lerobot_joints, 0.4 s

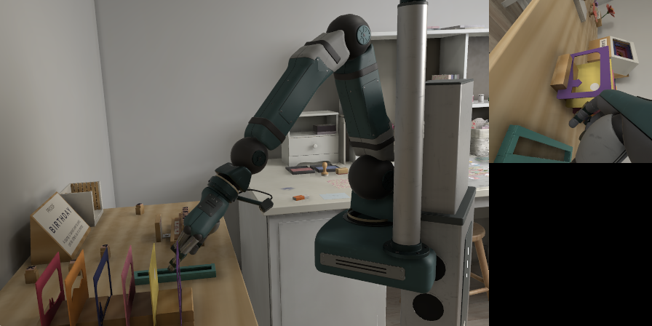R joints -64 8 129 -5 -47, 296 446 867, 54 9 -84, -17 99 0, 43, tips 15 7 124, 15 86 125, 7 43 74. Torso joints 468. Base. Camera -243 1054 1204, 53 -83 -19, -85 -53 -4
{"j1.pos": -63.8, "j2.pos": 7.7, "j3.pos": 129.0, "j4.pos": -4.7, "j5.pos": -47.3, "grip.pos": 44, "thumb_x.pos": 15.1, "thumb_y.pos": 7.2, "thumb_z.pos": 123.9, "index_x.pos": 15.1, "index_y.pos": 86.4, "index_z.pos": 125.1, "middle_x.pos": 6.5, "middle_y.pos": 43.3, "middle_z.pos": 73.9, "t1.pos": 468.0, "forward.pos": 0.0, "left.pos": 0.0, "turn_left.pos": 0.0}

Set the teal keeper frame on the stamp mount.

{"j1.pos": -62.2, "j2.pos": 13.2, "j3.pos": 128.3, "j4.pos": -9.7, "j5.pos": -47.5, "grip.pos": 42, "thumb_x.pos": 15.1, "thumb_y.pos": 10.7, "thumb_z.pos": 123.9, "index_x.pos": 15.1, "index_y.pos": 83.5, "index_z.pos": 125.1, "middle_x.pos": 6.5, "middle_y.pos": 43.3, "middle_z.pos": 74.0, "t1.pos": 468.0, "forward.pos": 0.1, "left.pos": 0.0, "turn_left.pos": 0.0}
